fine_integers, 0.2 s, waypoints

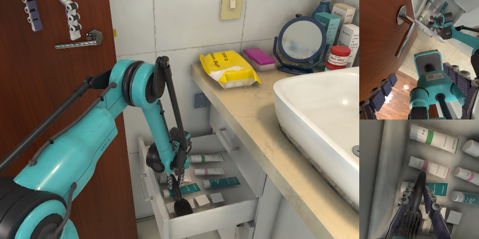R 625 -111 462, 13 13 -98, 71 -70 0, 23. L 406 97 1080, 0 0 -100, 0 -100 0, 116. Camera -113 -530 1349, 72 39 -57, 48 -88 0
62474,-11108,46154,-28292,-11778,-2606,2342,40593,9707,107954,-31411,-6,29,11597

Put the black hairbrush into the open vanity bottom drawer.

62436,-11156,46189,-28301,-11779,-2581,3756,40591,9707,107950,-31410,-2,8,11600
